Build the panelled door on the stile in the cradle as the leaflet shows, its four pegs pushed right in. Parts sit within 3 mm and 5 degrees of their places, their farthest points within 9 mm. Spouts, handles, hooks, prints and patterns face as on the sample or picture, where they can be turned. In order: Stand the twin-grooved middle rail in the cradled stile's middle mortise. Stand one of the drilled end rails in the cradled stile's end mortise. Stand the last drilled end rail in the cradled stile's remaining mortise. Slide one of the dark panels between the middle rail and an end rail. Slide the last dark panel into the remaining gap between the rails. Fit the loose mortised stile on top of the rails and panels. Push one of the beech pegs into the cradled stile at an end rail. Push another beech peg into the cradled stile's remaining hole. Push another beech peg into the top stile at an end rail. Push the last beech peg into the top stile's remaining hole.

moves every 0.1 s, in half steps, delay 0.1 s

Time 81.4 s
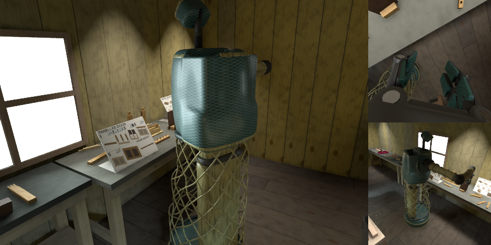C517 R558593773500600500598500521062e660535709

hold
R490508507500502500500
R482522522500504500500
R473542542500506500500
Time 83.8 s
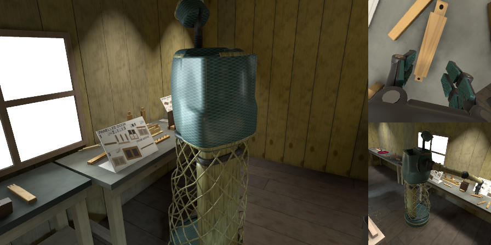C517 R513664844499600499598500482066e569559748

hold
hold
hold
hold
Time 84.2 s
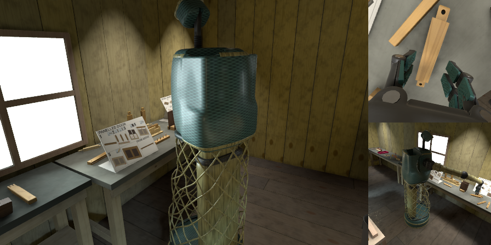C517 R512666846500600500598500481066e565562748

hold
R502498501
hold
hold
hold
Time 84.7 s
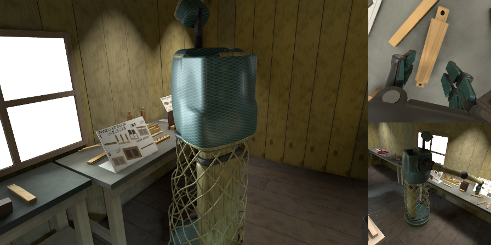C517 R512666846500600500598500481066e565562748

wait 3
R496506488
R493514478
R490528469
R488540465
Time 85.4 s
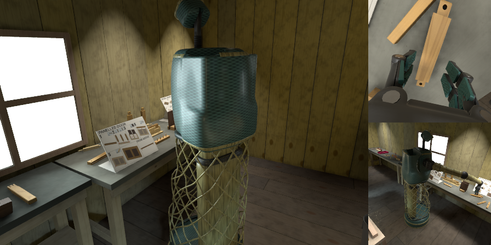C517 R512668843500600500598500481066e566562748

R490548473
R495546487
R497536493
R498522496
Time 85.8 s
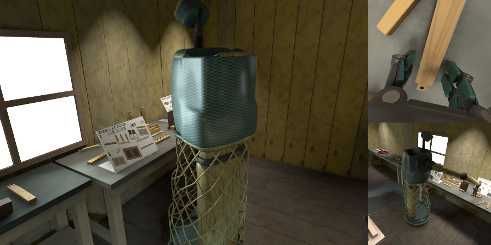C517 R510678839500600500598500481066e567566747

R498510499
hold
hold
R498498499500500500464
